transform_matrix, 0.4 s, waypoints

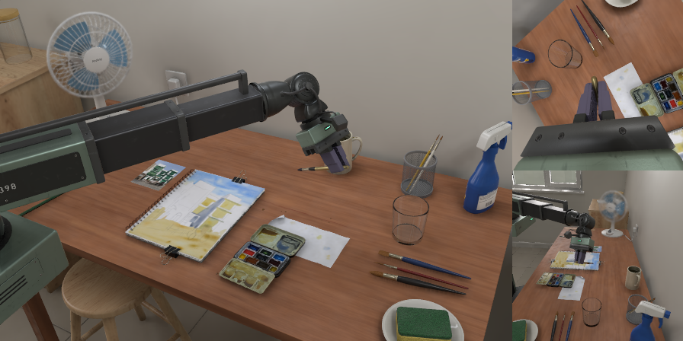R 609 -489 204, -12 -54 -83, -93 36 -10, 7. Camera -287 -833 839, 71 44 -56, 49 -87 -6
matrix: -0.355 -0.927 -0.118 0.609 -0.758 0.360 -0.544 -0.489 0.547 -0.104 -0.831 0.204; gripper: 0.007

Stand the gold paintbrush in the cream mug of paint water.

matrix: -0.104 -0.995 0.001 0.759 -0.592 0.061 -0.804 -0.464 0.799 -0.084 -0.595 0.247; gripper: 0.005
